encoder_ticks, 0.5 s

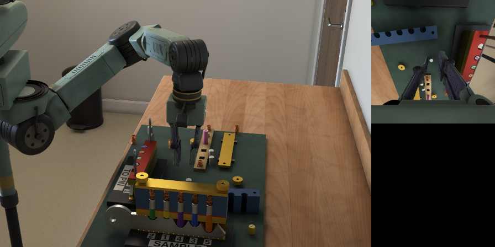R joints -44 115 71 107 59 99 29, 629 -120 122, -1 0 -100, -99 14 1, 23. Torso joints 570. Base. Camera 616 -1220 744, 1 90 -44, 100 0 2
1546,3362,2856,3263,2722,3179,2376,23,570,0,0,2048

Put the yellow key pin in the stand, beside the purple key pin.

1766,3345,2987,3016,2804,3172,2441,23,570,0,0,2048
